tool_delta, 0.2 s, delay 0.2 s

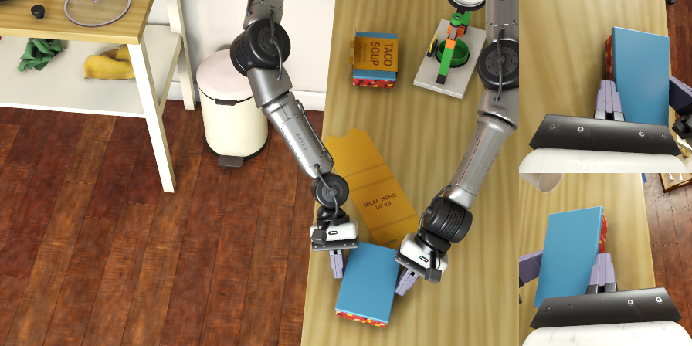R 126 1323 706, 10 65 -75, -98 21 5, 0. L 254 1323 667, -48 76 -45, -85 -26 46, 0. Base. Camera 1354, -3 81 59, 100 3 0

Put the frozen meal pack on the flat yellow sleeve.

R500490503500500500501 L500509503500500500500 B500500500
